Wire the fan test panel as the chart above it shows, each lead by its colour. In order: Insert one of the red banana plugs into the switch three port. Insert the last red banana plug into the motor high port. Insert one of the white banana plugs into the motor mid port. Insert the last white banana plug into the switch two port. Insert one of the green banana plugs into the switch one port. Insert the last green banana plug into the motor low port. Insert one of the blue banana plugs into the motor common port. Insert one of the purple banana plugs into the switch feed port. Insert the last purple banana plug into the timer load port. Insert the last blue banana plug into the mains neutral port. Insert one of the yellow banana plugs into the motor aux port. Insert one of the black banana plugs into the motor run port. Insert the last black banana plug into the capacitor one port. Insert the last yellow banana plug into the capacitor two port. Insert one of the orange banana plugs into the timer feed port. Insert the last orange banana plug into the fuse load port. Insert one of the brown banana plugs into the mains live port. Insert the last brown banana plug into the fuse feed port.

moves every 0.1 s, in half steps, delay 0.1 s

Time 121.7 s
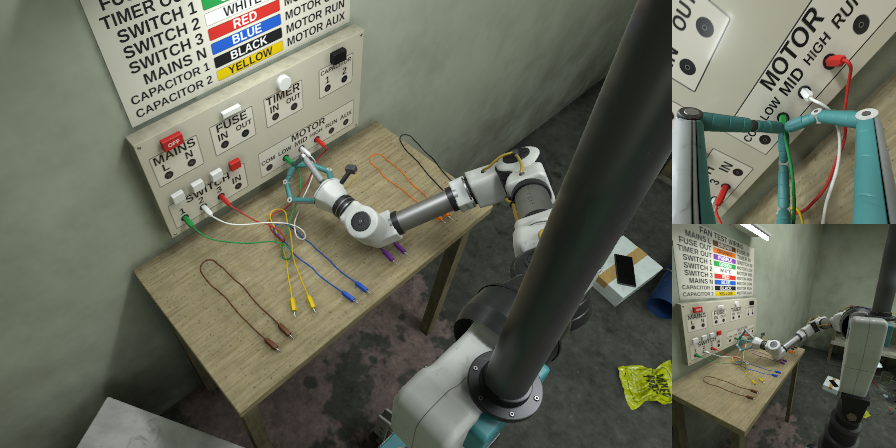C553 R472735478434504575512599506010t500488666i510505666m490506667e603700433

R504496493t500488501i512507501m490506501
R509494487500500500500t500496500i508505501
R522486474493498496500m499501500
R536474454481494492500i503503501
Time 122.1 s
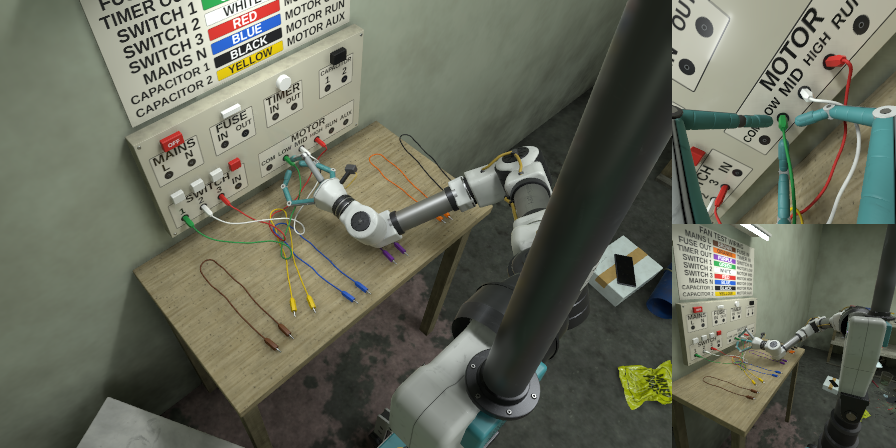C553 R473735477434505575513599505034t500477667i521512667m480511668e604700433

R552460433454486485500i502502501
R560454416429482479500i501501501e610402490
R556454414410484482500i499499500e605392487
R546462413401490486500i497498499e584398487
